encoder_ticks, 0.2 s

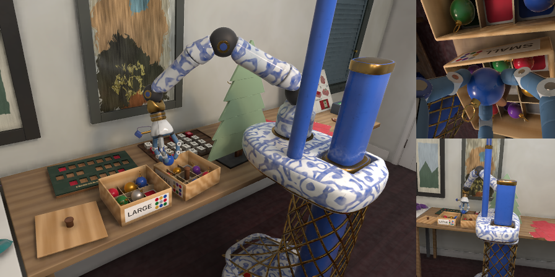R joints -57 56 -13 81 31 64 69, 320 410 137, -40 0 -91, 70 -65 -31, 41, tips 0 -28 146, 25 15 147, -25 15 146. Torso joints 594. Base. Camera -538 944 707, 69 -59 -43, -63 -78 6
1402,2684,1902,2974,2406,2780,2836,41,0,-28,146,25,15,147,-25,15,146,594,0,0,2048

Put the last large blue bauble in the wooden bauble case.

1349,2695,1913,2940,2444,2745,2850,26,0,-19,143,13,8,142,-14,8,142,594,0,0,2048
